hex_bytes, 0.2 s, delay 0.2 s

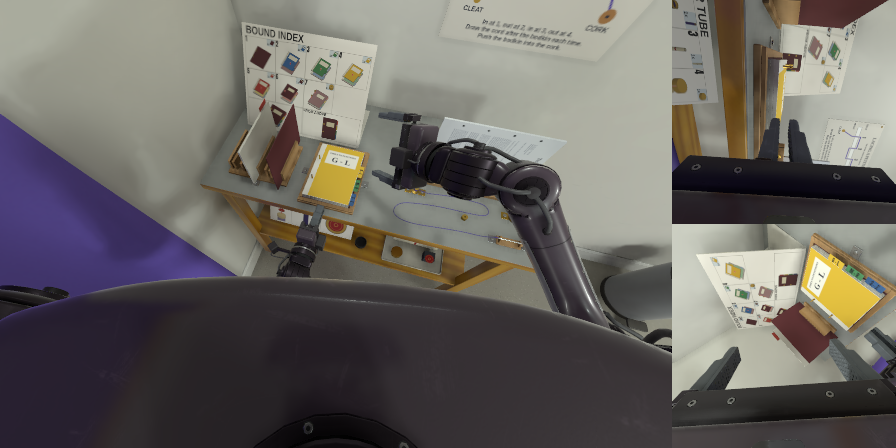R 98 426 382, -50 50 71, -5 80 -60, 110. L -48 660 348, 28 7 96, 2 -100 7, 10. Base. Camera 707, 0 91 42, 100 0 0

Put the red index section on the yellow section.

80080080080080080000094584A7E87E07FB5F8B96800800800
